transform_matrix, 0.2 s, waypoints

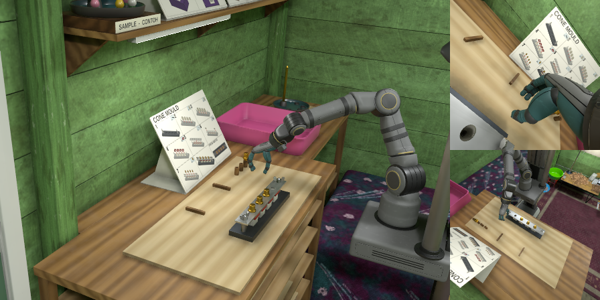R 536 124 111, 0 2 -100, 100 -1 0, 33, tips 12 16 104, 17 62 106, 4 62 105. Base. Camera -5 1626 854, 38 -84 -39, -90 -43 5
matrix: 0.012 1.000 0.003 0.536 1.000 -0.012 0.020 0.124 0.020 0.003 -1.000 0.111; gripper: 0.033; thumb: 0.012 0.016 0.104; index: 0.017 0.062 0.106; middle: 0.004 0.062 0.105
base: 0.000 0.000 0.000

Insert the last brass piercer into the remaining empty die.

matrix: 0.012 1.000 0.005 0.577 1.000 -0.012 0.013 0.062 0.013 0.005 -1.000 0.111; gripper: 0.034; thumb: 0.013 0.016 0.105; index: 0.017 0.063 0.106
